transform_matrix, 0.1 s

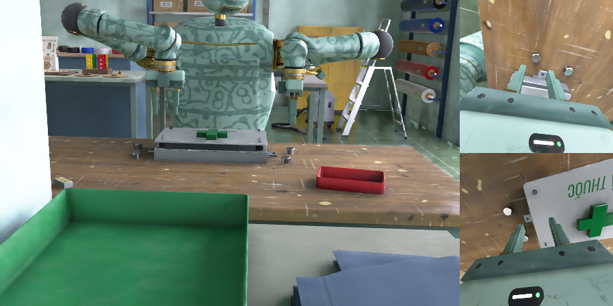R 403 -143 124, -1 -1 -100, 0 100 -1, 50. L 392 238 109, 0 1 -100, 100 1 0, 42. Base. Camera 1954 113 377, -97 -4 -24, -4 100 2
right matrix: -1.000 0.001 -0.009 0.403 0.001 1.000 -0.005 -0.143 0.009 -0.005 -1.000 0.124; gripper: 0.050
left matrix: -0.008 1.000 0.005 0.392 1.000 0.008 0.007 0.238 0.006 0.005 -1.000 0.109; gripper: 0.042
base: 0.000 0.000 0.000

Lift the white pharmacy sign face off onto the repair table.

right matrix: -1.000 0.002 -0.008 0.411 0.002 1.000 -0.003 -0.088 0.008 -0.003 -1.000 0.123
left matrix: -0.008 1.000 0.006 0.392 1.000 0.008 0.006 0.239 0.006 0.006 -1.000 0.109
